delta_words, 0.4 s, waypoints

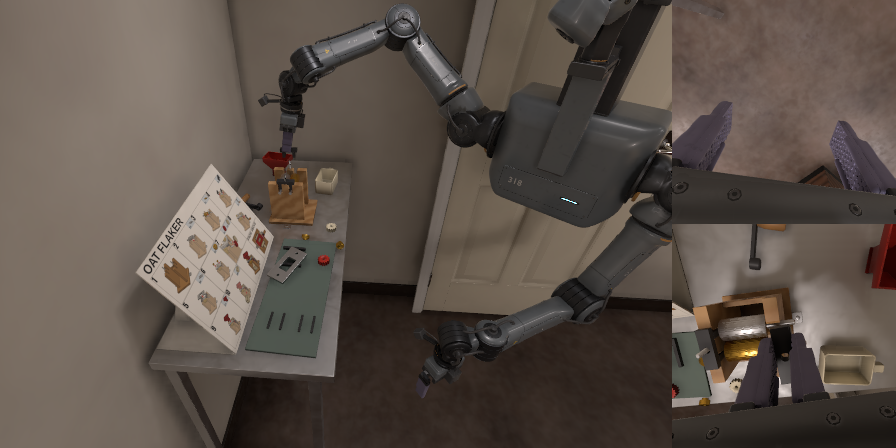R -159 547 1089, -17 98 1, 2 0 100, 17. L 275 967 511, -4 100 1, 86 3 50, 94. Base. Camera 1623, 0 63 78, 100 0 0

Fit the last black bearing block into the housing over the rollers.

R right 3 down 18 near 15 cw 3 close 10 L right 0 B500500500
